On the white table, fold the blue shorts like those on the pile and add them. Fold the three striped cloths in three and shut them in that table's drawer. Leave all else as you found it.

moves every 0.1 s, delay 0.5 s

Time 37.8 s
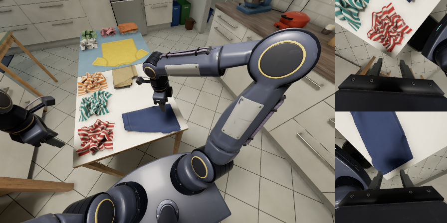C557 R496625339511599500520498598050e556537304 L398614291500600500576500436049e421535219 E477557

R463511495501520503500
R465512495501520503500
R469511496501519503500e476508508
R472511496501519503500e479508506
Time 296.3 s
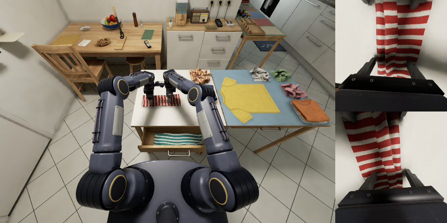C556 R505688407500600508500492600082e538601336 L471688404500600508501508400088e449589334 E500556

R501490496 L499490496
R503493495499500500486 L499492496499500500500
R504496494499500499471 L498496494498500500468
R505498492 L497498492
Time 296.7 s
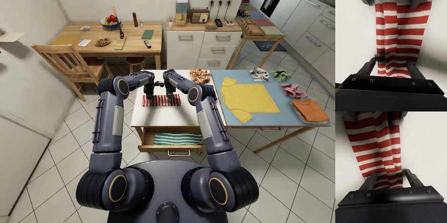C556 R505687407500600508500492600082e538601336 L471687404500600508500508400088e449589334 E500556

R505497491499500500484 L496498490499500500466
R506498491 L495498489
R506498491499500500484 L496498490499500500479
R505499492499500500500 L496499491498500500500
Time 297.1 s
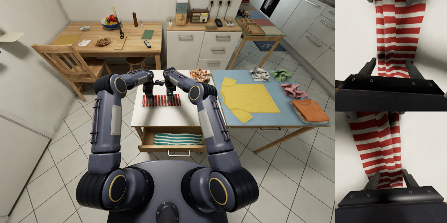C556 R506684406500600507500493600058e539598336 L470684403500600507500507400077e448586333 E500556

R504499493498500500491 L497499493498500500490
R503501494 L498501494
R502502495499500500495 L499502495500500500495
R502504496 L499504496
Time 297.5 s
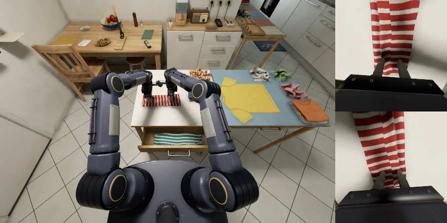C556 R507683403500600506500494600028e541595335 L468683399500600506500506400029e446584332 E500556

R502505497 L499505497499500500500
R501506498 L499506498
R500505499 L500505498
R500504499 L501504499
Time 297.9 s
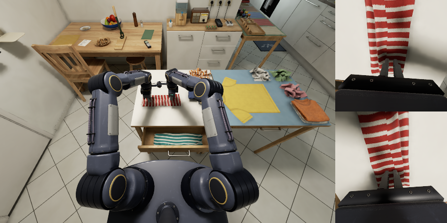C556 R509684401500600504499496600005e543593335 L467684397501600504500504400005e445583332 E500556

R501503499 L500503499
R501502499 L500502499
hold
hold
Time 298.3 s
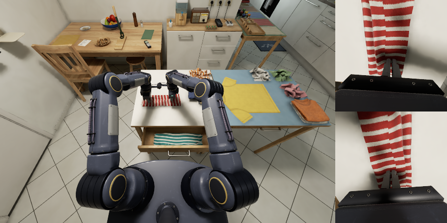C556 R509686400500600503500497600004e543593335 L467686396501600503500503400004e445584332 E500556

hold
R500500498 L501500499
R500501498
R500501499 L500501499
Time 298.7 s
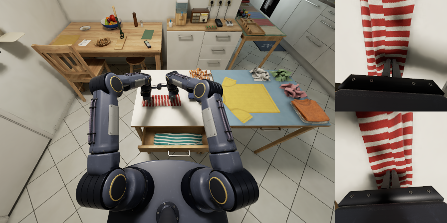C556 R509688400500600503500497600004e543595336 L467687396501600503500503400004e445584332 E500556

R500501499 L500501499
R500501499 L500502499
R500502499 L500502499
R501502499500500500508 L500502499500500500508
R501502499
hold
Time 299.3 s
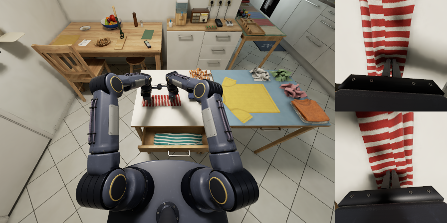C556 R509688400500600503500497600004e543595336 L467688396501600503500503400004e445585333 E500556

L500502499
hold
L500501498
hold
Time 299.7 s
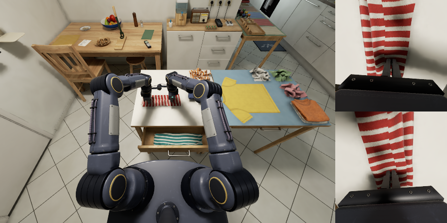C556 R509689400500600503499497600004e543596336 L467689396501600503500503400004e445585333 E500556

hold
hold
hold
hold
hold
R500501498
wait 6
R501502498
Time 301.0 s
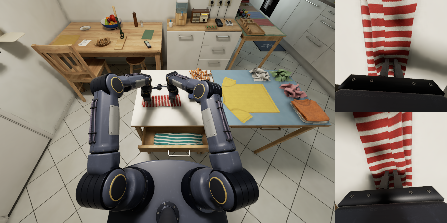C556 R509689401500600503500497600011e542596336 L467689396501600503500503400012e445586333 E500556

hold
hold
R500501498
hold
hold
R500502498
hold
hold
hold
R501501498
hold
hold
R500502498
hold
hold
R500501498
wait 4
R500502498
hold
hold
R501501498
hold
hold
R500502498
hold
hold
R500501498
R500501499500500500507 L500501499500500500507
R500501500 L500501501
R500501502500500500514 L500501503500500500515
R500501503 L500500504
R500501503500500500507 L500501503500500500508
R501501503 L500501504
R501501503500500500507 L501501504501500500508
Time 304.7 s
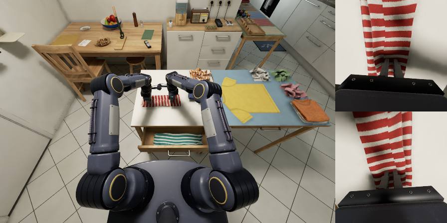C556 R509689401500600503500497600012e542596336 L467689396501600503500503400012e445586333 E500556

R501501504 L501501504
R500501504500500500508 L501501503500500500508
R500501504 L500501504
R500501503501500500507 L500500504500500500507
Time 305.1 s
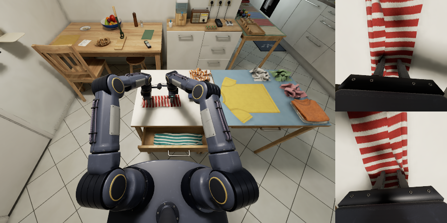C556 R509689402500600503500497600033e542598336 L467689398501600503500503400035e445587334 E500556

R500501504 L500500504
R500501503501500500507 L500500504501500500508
R500501504 L500501504
R501500503 L500500504
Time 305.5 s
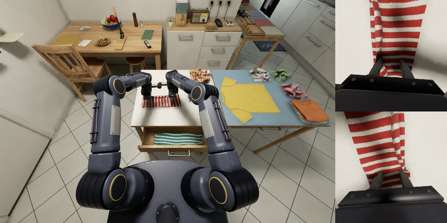C556 R509689404500600502500498600048e541600337 L467688400501600503500503400051e446589334 E500556

R501498504 L500497504
R500498503 L501497503
L501499501
R500498499 L501501499
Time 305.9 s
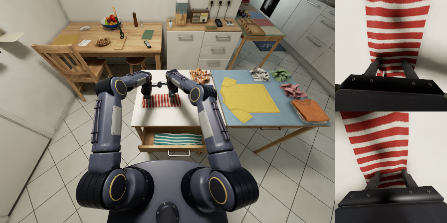C556 R509689406500600503500497600062e540603337 L467688402501600503500503400066e447591335 E500556

hold
hold
hold
R501495498 L499495499
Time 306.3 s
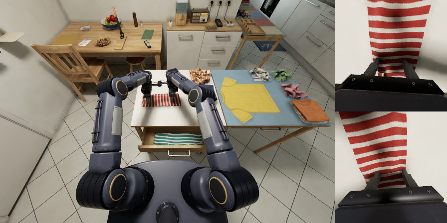C556 R509688407500600503500497600062e539605337 L467688403501600503500503400066e447592335 E500556

R501491498499499500500 L499491499499499501500
R502488498 L499488499
R502489498499501500500 L499489498499498500500
R503490498499508500500 L498489498500493500500
R503492498499514500500 L497491498500486500500
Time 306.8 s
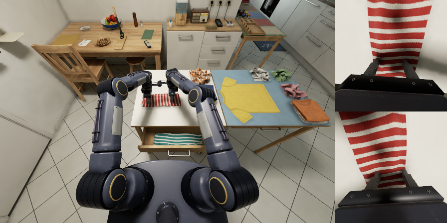C556 R509688408500600503500497600062e539605337 L467688404501600503500503400066e447592335 E500556

R504493497500517501500 L497492498500482500500
R505493496500518501500 L496493497499481500497
R506493496500518500500 L496493496499482500500
R506494496500518500500 L495494497500482500500
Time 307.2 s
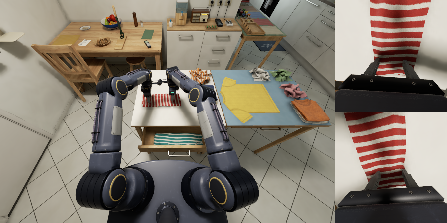C556 R510684407500600502499498600062e539603337 L466685403500600502501502400066e447590334 E500556

R506494495500518500500 L495494496500482500500
R507494495499518500500 L495495496500482500500
R507495495499517500500 L495495496499482500500
R507496495500518500497 L494496497499482500500
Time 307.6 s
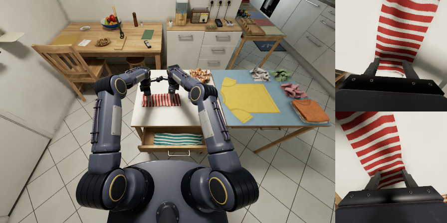C556 R511681407500600501521499598062e540600336 L465682403500600501524501403066e447588334 E500556

R506497495500518500500 L495497497500482500500
R506498496500518501500 L496498496500482500500
R506499496499517501500 L495499497500482499500
R506500496499517501500 L495500498500481499497
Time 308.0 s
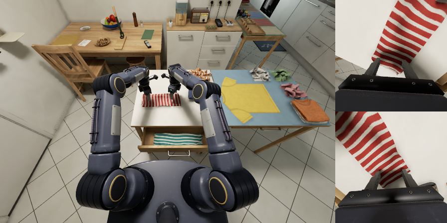C556 R513679406500600501546499589062e542596336 L463679402500600501548501412063e447585333 E500556

R505500496500517501500 L495500498499481499500
R506501496500518501500 L495501497499481499500
R507502496500518501500 L495502497500481499500
R506503496499518501500 L494502498500481499500
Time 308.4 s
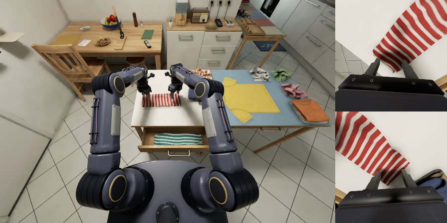C556 R516678404500600500567500574059e544593335 L461678401500600500569500427063e447583332 E500556

R506502496499518501500 L494502498500480499500
R506503497500518501500 L495503498500481499500
R505503497500518501500 L496503498500481499500
R504503497500518501500 L496503499499481499497
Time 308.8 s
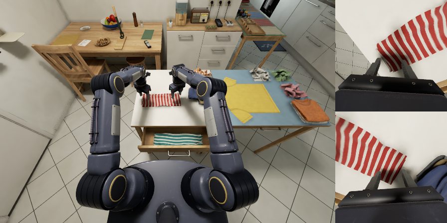C556 R518679403499600500583501556059e545591335 L459679400501600499586498448060e447583332 E500556

R503503498500518501500 L498504499499481499500
R502504498499516501500 L499505499500483500500
R501506498499510500500 L500505498500489500500
R500507498500504500500 L500506498
